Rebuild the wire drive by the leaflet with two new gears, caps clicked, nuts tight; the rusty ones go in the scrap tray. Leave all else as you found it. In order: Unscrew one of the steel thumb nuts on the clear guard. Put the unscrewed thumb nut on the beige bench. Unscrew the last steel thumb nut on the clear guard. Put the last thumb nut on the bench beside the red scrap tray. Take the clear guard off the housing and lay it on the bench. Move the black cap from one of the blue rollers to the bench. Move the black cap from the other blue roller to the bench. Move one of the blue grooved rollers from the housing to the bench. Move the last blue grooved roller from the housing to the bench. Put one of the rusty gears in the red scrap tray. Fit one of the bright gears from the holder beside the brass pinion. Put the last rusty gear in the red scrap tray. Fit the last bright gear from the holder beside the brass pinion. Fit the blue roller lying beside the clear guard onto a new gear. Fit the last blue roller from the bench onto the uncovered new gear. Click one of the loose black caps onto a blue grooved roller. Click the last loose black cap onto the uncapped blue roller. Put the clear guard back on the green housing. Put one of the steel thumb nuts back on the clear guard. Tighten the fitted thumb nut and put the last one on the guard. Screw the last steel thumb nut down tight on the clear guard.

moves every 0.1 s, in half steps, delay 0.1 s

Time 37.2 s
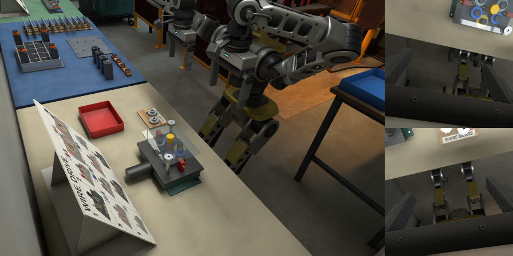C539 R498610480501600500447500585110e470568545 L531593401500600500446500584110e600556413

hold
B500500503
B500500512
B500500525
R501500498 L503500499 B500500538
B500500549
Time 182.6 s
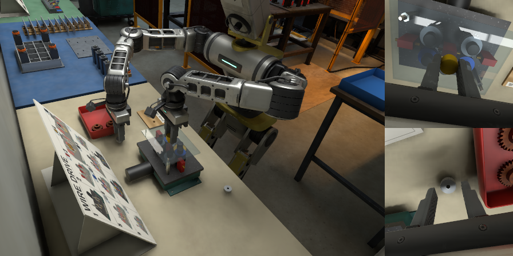C539 R448669438500600500447500585038e449604510 L496645412500600500446500584025e562583385

L500502500
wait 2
R499508497
R499518497
R501526498
R500526500
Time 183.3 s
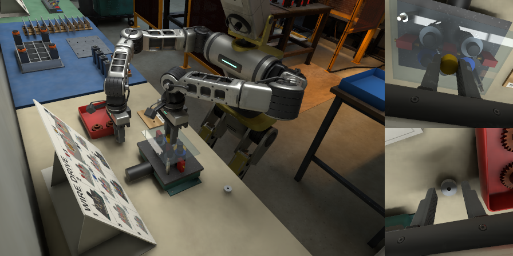C539 R448672438500600500447500585038e449605509 L496646412500600500446500584025e562583385

R500518500
R500508500
hold
R500500500500500500481 L500502500500498500513
hold
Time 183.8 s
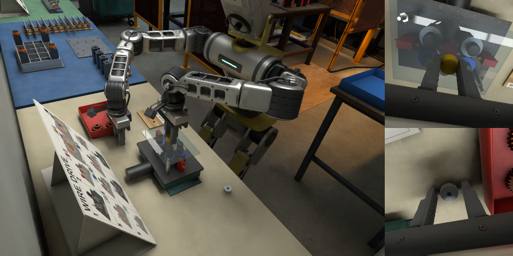C539 R448675438500600500447500585038e449607509 L496646412500600500446500584025e562583385

hold
hold
R500498500 L500496500
R500486500500500500494 L500474500
R504468500500498500500 L504454498
R520450498500492500500 L521458490
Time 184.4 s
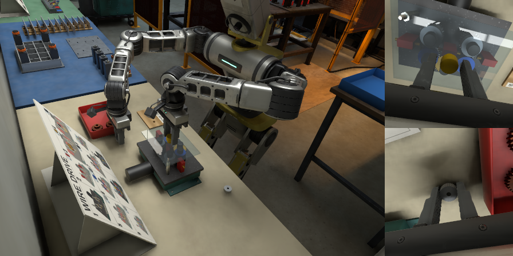C539 R448674438500600500447500585025e449607509 L496644412500600500445500584038e562583385

R535440497500484500500 L543476477
R548440495500476500500 L570498464e570496476
R556444493500468500500 L587512456
R561450494500464500500 L594522453501502498500
R561452494500462500500 L594530453
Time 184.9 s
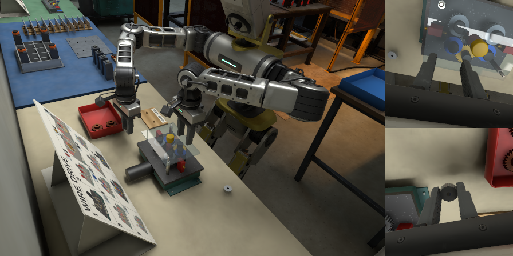C539 R458660437500600500433500574025e449599509 L509639405499600500445500584038e577581380

R563454495502462501500 L591538454
R565456494502464501500 L590544455
R568460494500464500500 L586552458e594536501
R568462494501464498500 L580560461e586536507
R568464494501464498500 L566570466e573538508
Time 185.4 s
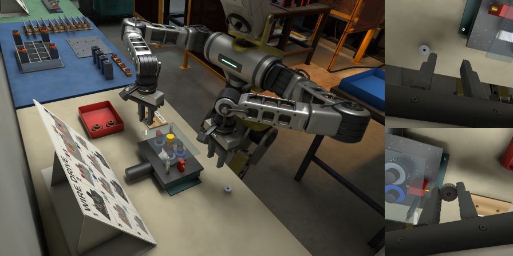C539 R475648436499600500412500547025e452594504 L534650393500600501446499584038e604591377

R569466492500464500500 L552578474
R568476494500466500500 L531568484
R564486493500470500500 L513548494
R543504496500482500500 L503524499
R520518498 L500508500
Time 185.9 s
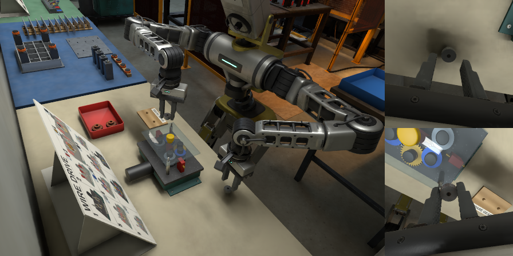C539 R493640434500600500401500517025e457589496 L546668387500600501446500584038e616599378

R504518500
hold
hold
hold
R500502500
R497506501
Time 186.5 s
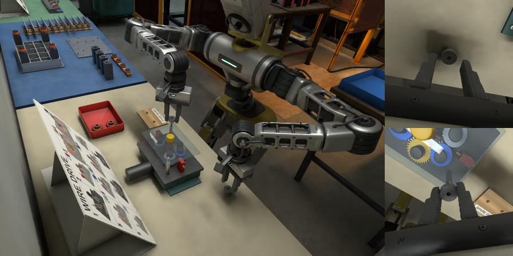C539 R496643434500600500401500514025e457591495 L546669387500600500446500584038e615599378

R497508501500498500500
R500510500
R500512500
R500512500
R500510500
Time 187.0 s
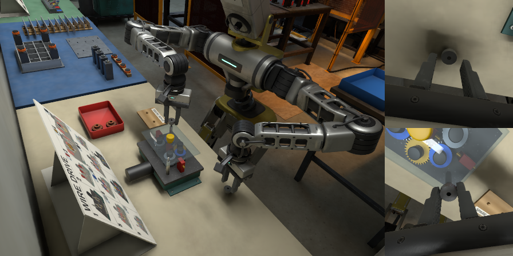C539 R495645434500600500401500513025e457592495 L546669387500600500446500584038e615599378

R500510500
hold
hold
R500506500501546498500e502492501 L498510499
R500506500501594498500 L498518499
R500506500500614500500 L500524500
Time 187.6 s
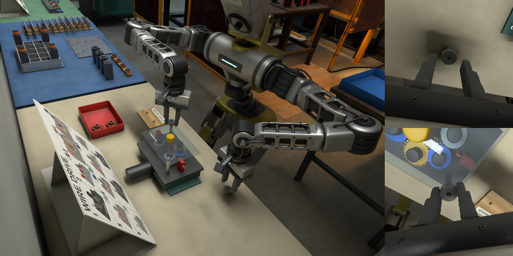C539 R495646434500600500403500525025e457592495 L545669387500600500446500584038e615599378

R500506500500614500500 L500524500
R499506502498614499500 L500518500
R499506502498614499500e502482504 L498510499499500502482
R499506502500616500500
R499506502501616498500 L500500500500500500500
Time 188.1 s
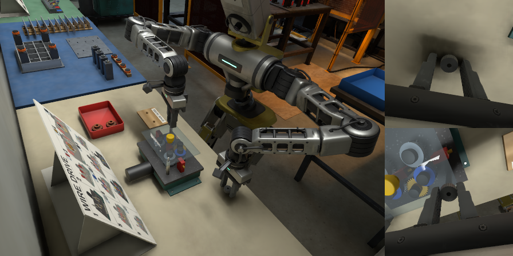C539 R495646433500600499473501596025e458588495 L545674387500600500446500584038e614601378

R499506502501614498500
R499506502500614500500
R499506502500616500500 L500500500500500500494
R499506502500616500500e506480502 L500498500
R499506502500614500500 L500490500
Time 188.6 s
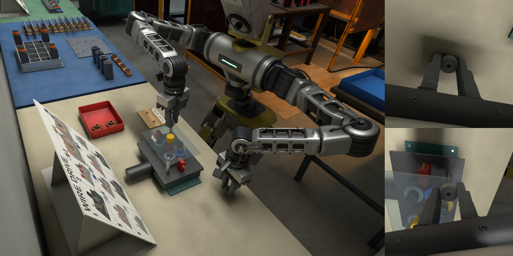C539 R495646433500600500570500572025e459584495 L545674387500600500446500584025e614601378

R499506502500614500500 L500478500
R501506503500614500500 L500458500
R501506503500616500500e509478501 L500438500
R501506503501616498500 L500422500
R501506503501614498500 L498412499e504472505
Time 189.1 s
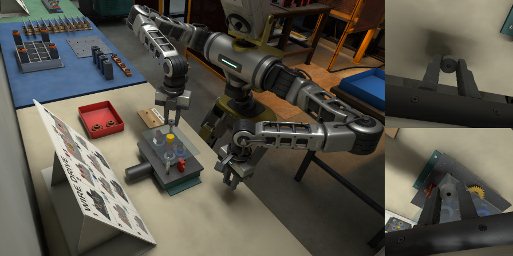C539 R495646433500600499597500475025e461579496 L546666387500600500446500584025e616599378

R501506503500614500500 L498410499e500472504
R501506503500614500500 L500412500e500472504
R501506503501614498500 L500422500
R501506503501616498500e517472499 L500434500
R501506503500616500500 L500462500
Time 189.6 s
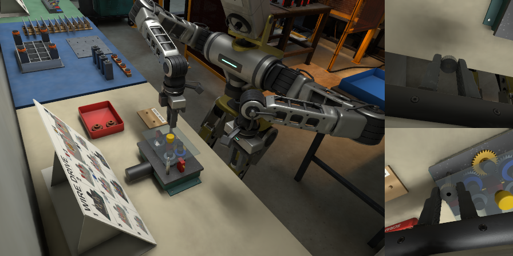C539 R495646433500600500527500404025e464573496 L545643387500600500446500584025e617592380

R501506503500606500500
R501506503500568500500
hold
hold
hold
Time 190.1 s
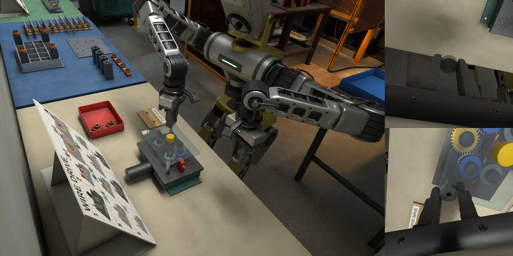C539 R495646433500600499457499410025e467567496 L546638387500600500446500584025e617591380

R500500500500500500500
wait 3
R500504500502454501510 L500500500500462500500
R501506503502408501507 L500500500500422500500
R501506503501388498500 L500500500500408500500
R500502500500388500500 L500500500500408500500
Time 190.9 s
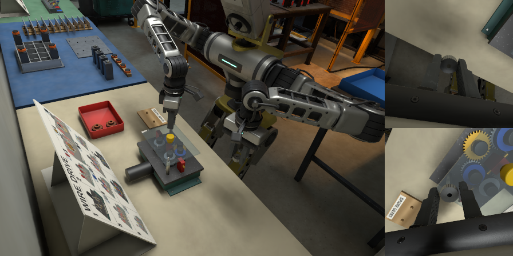C539 R495647434500600500499500400032e466570496 L545638387500600500420500559025e617591380

R500500500500388500500 L500500500500406500500e501490503
R500500500502386501500 L500500500500406500500
R500500500500386500500 L499498502500406500500
R501498498500386500500 L500500500500406500500
R500500500500388500500 L500500500500406500500
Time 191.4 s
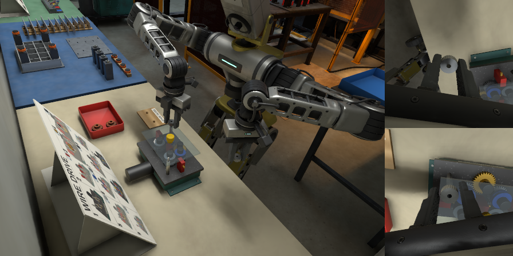C539 R495647434500600500586500449032e461577496 L545638387500600500403500477025e617590380

R498500499500388500500e494514498 L500500500500412500500
R500500500500386500500 L500500500500444500500
R501498498499386502500
R500500500502386501500
R500500500502388501500
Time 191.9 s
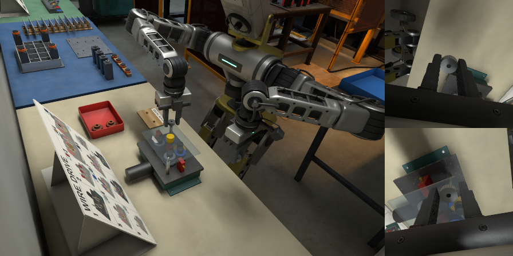C539 R495647434500600500587500549032e459583496 L545638387500600500426500433025e617589380

R500500500500388500500
R500500500500386500500
R499500502502386501500
R500500500500386500500e498510499
R500500500500388500500
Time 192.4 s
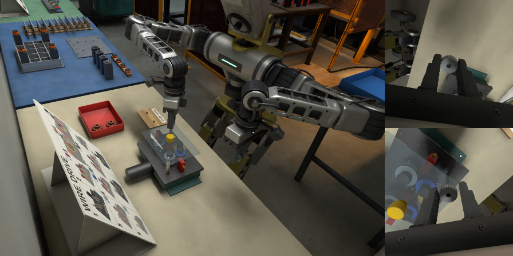C539 R495647434500600500501500600032e458588495 L545638387500600500426500433025e617590380

R500500500500388500500
R500500500502386501500
R500500500502402501488
R500500500500480500500
R500500500500564500500
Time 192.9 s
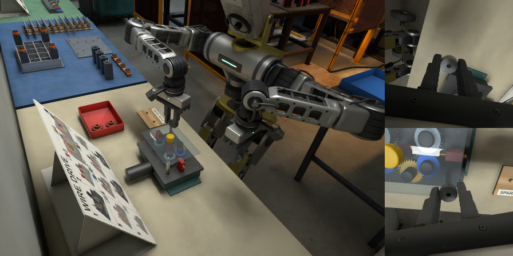C539 R495647434500600500421500561024e457591495 L545638387500600500426500433025e617590380

R500500500500606500500e503482502
R500500500498614499500
R499500502498614499494
R499500502498614499500
R499500502500614500500
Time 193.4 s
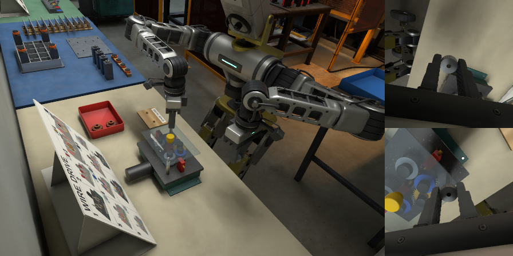C539 R495647433500600500505500600024e458588495 L545638387500600500426500433025e617590380

R499500502500612500500e506478502
R499500502500612500500
R499500502500614500500
R499500502500614500500
R499500502500614500500
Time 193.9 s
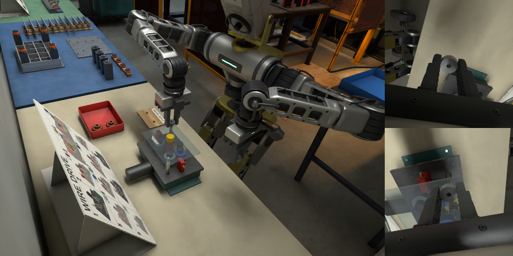C539 R495647433500600500589500546024e459584495 L545638387500600500426500433025e617590380

R499500502500614500500
R501500503500614500500e508476503
R501500503500612500500
R501500503500612500500
R501500503500614500500
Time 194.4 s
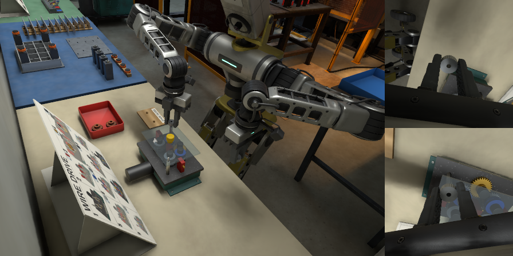C539 R495647433500600500584500446024e461578496 L545638387500600500426500433025e617590380

R501500503500614500500e515470502
R501500503500614500500
R501500503500614500500
R501500503500612500500
R501500503500604500500
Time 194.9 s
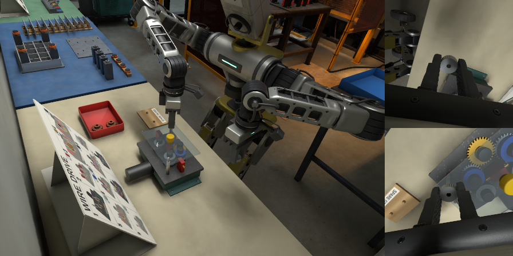C539 R495647433500600500495500400024e465572496 L545638387500600500426500433025e617590380

R501500503500568500500
hold
hold
hold
R501500503499452502510
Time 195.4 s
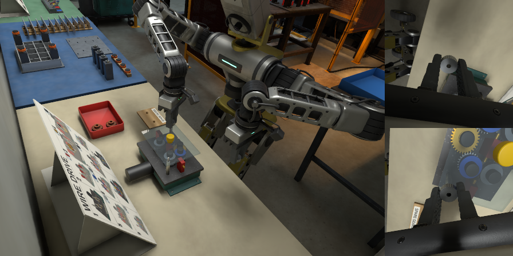C539 R495647433500600500456500410024e467568496 L545638387500600500426500433025e617590380

R502500501500406500507
R502500501500386500500
R498500499500386500500
R500500500500386500500
R500500500500386500500e490516501
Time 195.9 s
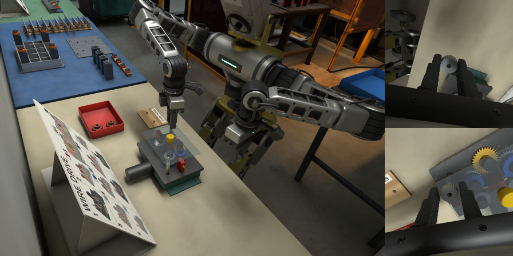C539 R495647434500600500539500408031e463574496 L545638387500600500426500433025e617590380

R500500500500388500500
R500500500499388502500
R500502500500386500500
R500500500502386501500
R500500500502388501500
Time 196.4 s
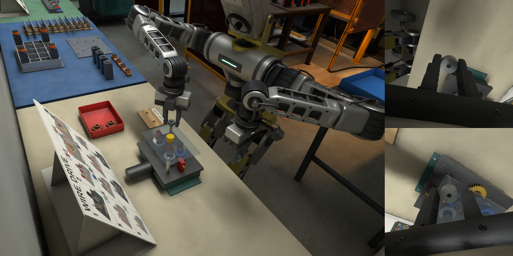C539 R495647434500600500599500488031e460580496 L545638387500600500426500433025e617590380

R500500500500388500500
R500500500500386500500
R500500500500386500500
R500500500500386500500e496514500
R500500500500386500500
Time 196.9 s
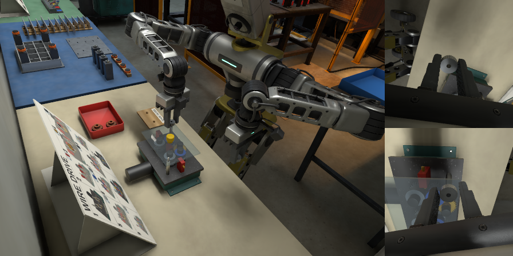C539 R495647434500600500560500580031e458586495 L545638387500600500426500433025e617590380

R500500500500388500500
R500500500502388501500
R500500500502386501500
R501500498500386500500e498508499
R500502500500388500500
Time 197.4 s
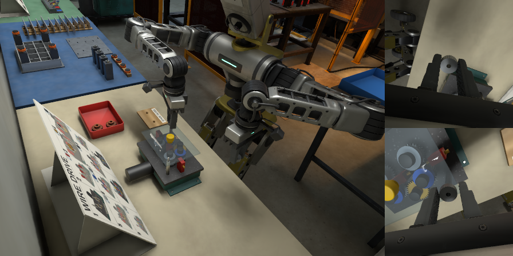C539 R495647434500600500461500592031e457590495 L545638387500600500426500433025e617590380

R500500500499402502488
R500500500500478500500
R500500500500564500500
R500500500500606500500
R499500502500614500494
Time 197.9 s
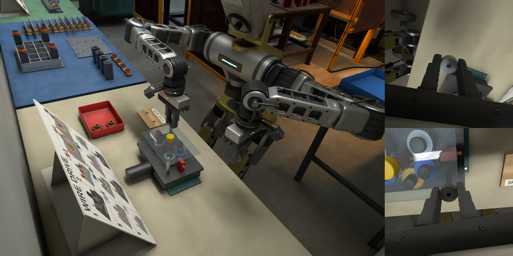C539 R495647434500600500445500584025e457591495 L545638387500600500426500433025e617590380

R499500502500614500500e503482502
R499500502498614499500
R499500502498614499500
R499500502500612500500
R499500502500612500500e506478502
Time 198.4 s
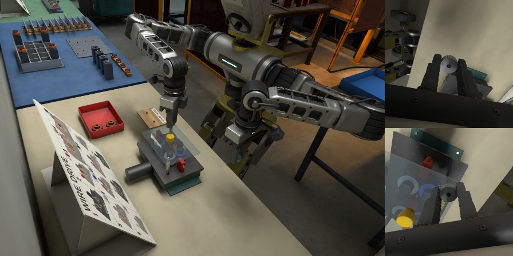C539 R495647433500600500545500589025e458587495 L545638387500600500426500433025e617590380

R499500502500614500500
R499500502500614500500
R499500502500614500500
R501500503500614500500
R501500503500614500500e510474504
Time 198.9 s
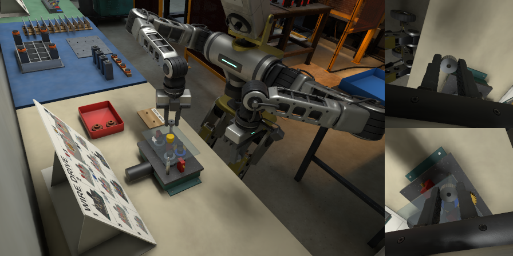C539 R495647433500600500600500506025e459582495 L545638387500600500426500433025e617590380

R501500503500612500500
R501500503500612500500
R501500503500614500500
R501500503500614500500
R501500503498614499500
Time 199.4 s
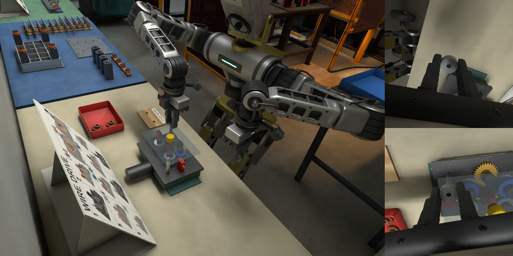C539 R495647433500600500555500416025e462576496 L545638387500600500426500433025e617590380

R501500503498614499500e516470501
R501500503500612500500
R501500503501606498500
R501500503501568498500
hold
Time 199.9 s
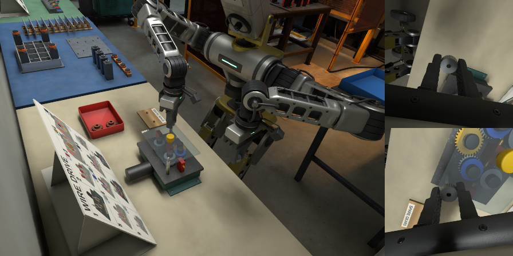C539 R495647433500600500460500408025e466570496 L545638387500600500426500433025e617590380

hold
R501500503500500500500
hold
hold
R501500503500452500510
R502500501502406501507
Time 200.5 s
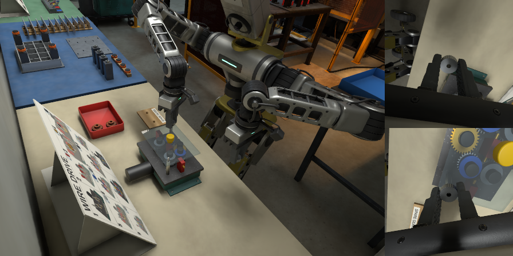C539 R495647433500600500456500410025e466569496 L545638387500600500426500433025e617590380

R502500501502386501500
R500500500500386500500
R498500499500386500500
R500500500500386500500
R500500500500386500500e491518499
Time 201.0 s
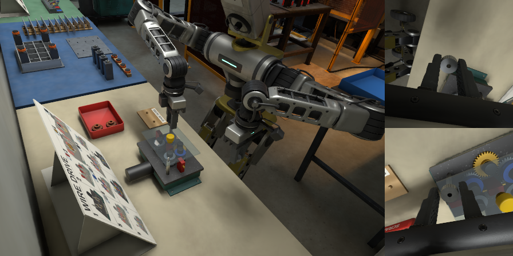C539 R495647434500600500548500413032e462576496 L545638387500600500426500433025e617590380

R500500500500386500500
R500500500500386500500
R500500500500388500500
R500500500499388502500
R500500500500386500500
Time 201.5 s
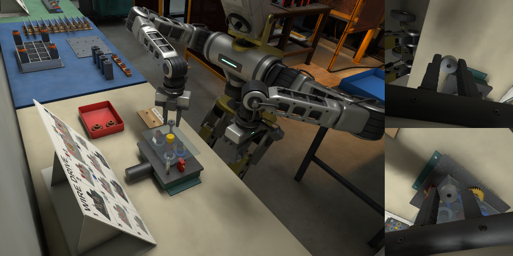C539 R495647434500600500600500498032e459581496 L545638387500600500426500433025e617590380

R500500500502386501500
R500502500502388501500e497514498
R501500498500388500500
R500500500500386500500
R500500500500386500500
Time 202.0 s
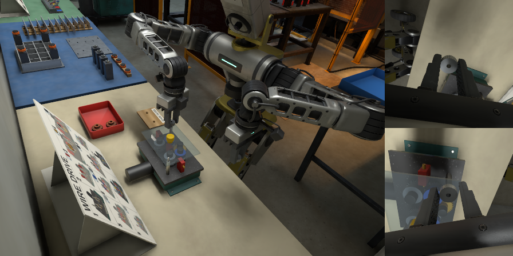C539 R495647434500600500552500586032e458586495 L545638387500600500426500433025e617590380

R500500500502386501500
R500500500502388501500
R500500500500388500500e498510499
R500500500500386500500
R500500500500402500488
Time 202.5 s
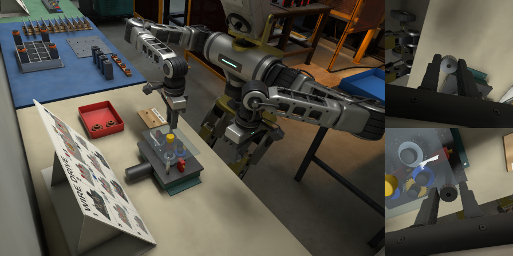C539 R495647434500600500452500588032e457591495 L545638387500600500426500433025e617590380

R500500500500480500500
R500500500500564500500
R500500500500604500500e503482502
R499500502500612500500
R499500502500614500494
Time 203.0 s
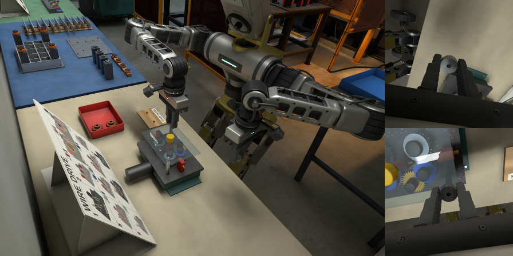C539 R495647434500600500454500589025e457590495 L545638387500600500426500433025e617590380

R499500502500614500500
R499500502500614500500
R499500502498614499500
R499500502498614499500e505478503
R499500502500614500500
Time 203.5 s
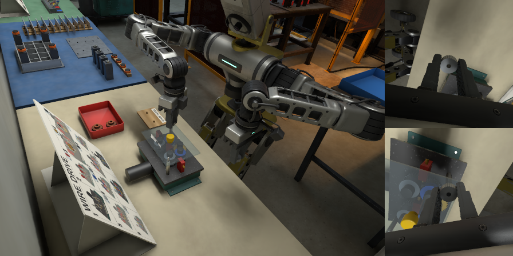C539 R495647433500600500554500584025e458587495 L545638387500600500426500433025e617590380

R499500502500614500500
R499500502500614500500
R501500503500612500500
R501500503500612500500
R501500503500614500500e509476501
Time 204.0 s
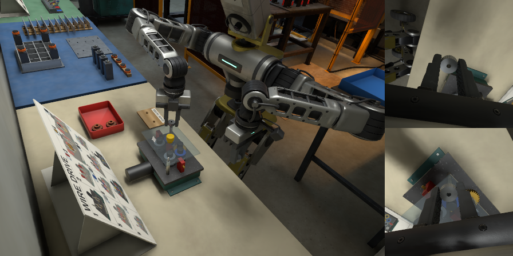C539 R495647433500600499600500495025e460582496 L545638387500600500426500433025e617590380

R501500503501614498500
R501500503501612498500
R501500503500612500500e513472501
R501500503500614500500
R501500503500614500500
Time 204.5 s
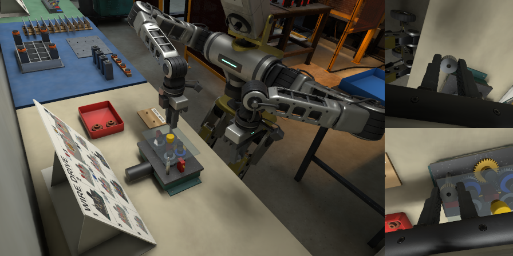C539 R495647433500600500546500411025e462576496 L545638387500600500426500433025e617590380

R501500503498614499500
R501500503498606499500
R502500501500566500500
R502500501500524500500
R502500501500504500500
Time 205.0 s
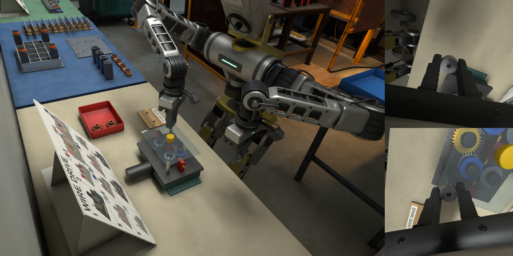C539 R495647433500600500458500409025e466570496 L545638387500600500426500433025e617590380

hold
R502500501500492500510
R502500501500454500507
R500500500500412500500
R498500499500390500500
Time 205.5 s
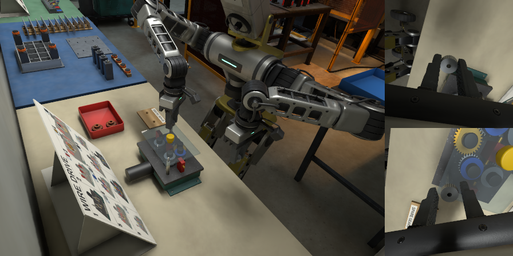C539 R495647434500600500469500405032e465571496 L545638387500600500426500433025e617590380

R500500500502386501500
R500500500502386501500e491518499
R500500500500388500500
R500500500500388500500
R500500500500386500500
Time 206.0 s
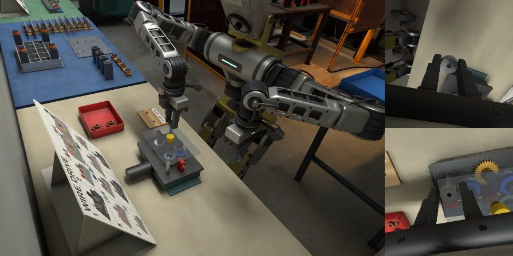C539 R495647434500600500566500425032e462577496 L545638387500600500426500433025e617590380

R498500499500386500500
R500500500500388500500
R500500500499388502500
R500500500502386501500
R500500500502386501500e497512498
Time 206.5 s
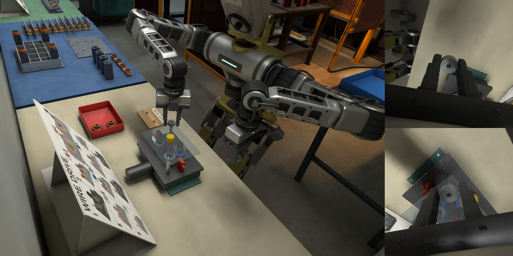C539 R495647434500600500598500519032e459583496 L545638387500600500426500433025e617590380

R500502500500386500500
R500500500500386500500
R500500500500388500500
R500500500500388500500
R500502500502386501500
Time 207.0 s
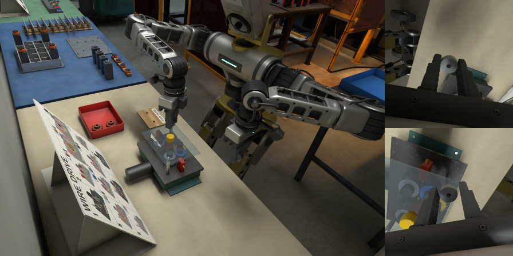C539 R495647434500600500533500595032e458588495 L545638387500600500426500433025e617590380

R500500500502386501500
R500500500500386500500e498510499
R500500500500388500500
R500500500500402500488
R500500500500480500500
